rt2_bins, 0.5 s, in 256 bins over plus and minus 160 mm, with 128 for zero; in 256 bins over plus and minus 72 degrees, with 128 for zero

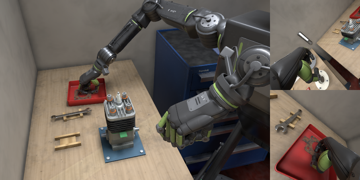R 343 -646 0, 0 0 -100, 89 -46 0, 5, tips 18 32 107, 19 59 108, 6 44 67, -10 41 60, -21 40 54. L 445 35 310, 0 1 -100, -79 61 0, 18, tips 17 -23 106, 17 -70 108, 6 -44 74, -10 -40 66, -21 -39 60. Base. Camera 748 266 706, -49 -65 -57, -80 60 0

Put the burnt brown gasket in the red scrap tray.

0 128 128 129 128 128 127 223 128 122 128 128 135 129 128 128 128 128 128 128 128 128 128 128 128 128 128 128 128 206 128 128 128 128 128 128 128 128 128 128 128 128 128 128 128 128 128 128
